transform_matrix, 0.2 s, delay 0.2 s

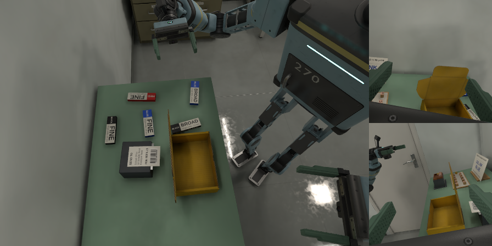R 398 -363 313, 45 89 -7, 89 -46 -6, 110. L 483 170 382, 66 -75 -7, -75 -66 -1, 110. Base. Camera 717 80 837, -30 -37 -88, -78 62 0
right matrix: 0.082 0.889 0.451 0.398 0.035 -0.455 0.890 -0.363 0.996 -0.057 -0.068 0.313; gripper: 0.110
left matrix: 0.038 -0.748 0.662 0.483 -0.059 -0.663 -0.746 0.170 0.998 -0.010 -0.069 0.382; gripper: 0.110
base: 0.000 0.000 0.000

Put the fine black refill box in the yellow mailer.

right matrix: 0.082 0.888 0.453 0.399 0.036 -0.456 0.889 -0.362 0.996 -0.057 -0.069 0.314
left matrix: 0.039 -0.748 0.662 0.484 -0.058 -0.663 -0.746 0.171 0.998 -0.009 -0.069 0.381
base: 0.005 -0.044 0.136
